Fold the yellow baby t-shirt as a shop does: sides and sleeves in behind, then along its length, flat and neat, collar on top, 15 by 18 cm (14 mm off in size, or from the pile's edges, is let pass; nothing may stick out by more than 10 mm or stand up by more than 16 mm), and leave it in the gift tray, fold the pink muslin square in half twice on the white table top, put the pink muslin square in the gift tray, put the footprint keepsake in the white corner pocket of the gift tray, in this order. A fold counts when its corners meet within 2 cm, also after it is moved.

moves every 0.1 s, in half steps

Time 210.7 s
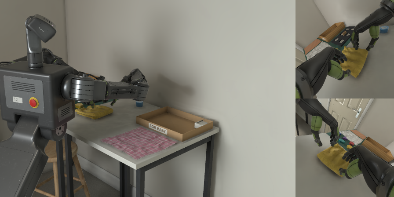C518 R448671749472595485409479536033t515523624i521571625m504571625r487571622l473573609e491630676 L428668730518596520525515404033t515477624i521429625m504429625r487429622l472427609e363605737

R499506494e500500500 L515512493504476500500e542524481
R500500496e499500503 L516510495504476500500e540534480
R499508494499498498500e498504501 L513516494504476502500e538546481
R498504497 L514512496506476501500e540526480
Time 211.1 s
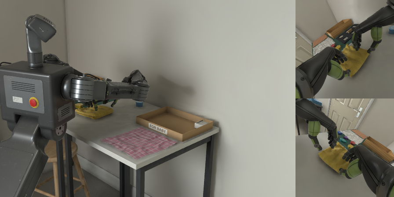C518 R449672748473595485409479535033t515523624i521571625m504571625r487571622l473573609e492630676 L431671730513596525542518411033t515477624i521429625m504429625r487429622l472427609e371612733

R498504497 L514512496504476500500e540504477
R498506497 L513512494504478500500e537496477
R498504497 L511512495504480500500e536496478
R496502498 Le521496485
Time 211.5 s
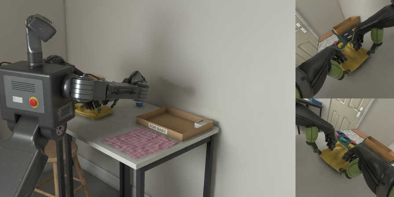C518 R449674748473595485409479535033t515523624i521571625m504571625r487571622l473573609e492630676 L434674729508595530556521420033t515477624i521429625m504429625r487429622l472427609e380613728

R497498499500498500500
L497498499500500500500
R497496499500500500500
hold
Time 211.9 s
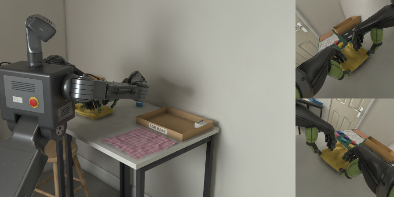C518 R449674748473595485409479535033t515523624i521571625m504571625r487571622l473573609e491630676 L434674729508595531556521420033t515477624i521429625m504429625r487429622l472427609e381612727

hold
hold
hold
R496496500 L496498500
hold
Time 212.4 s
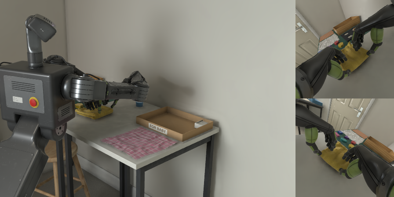C518 R449674748472595485409479535033t515523624i521571625m504571625r487571622l473573609e491630676 L434674729508595531556521420033t515477624i521429625m504429625r487429622l472427609e380612727

hold
hold
R499500498 L499502498
R499504498 L497504499
R498510497 L497510499
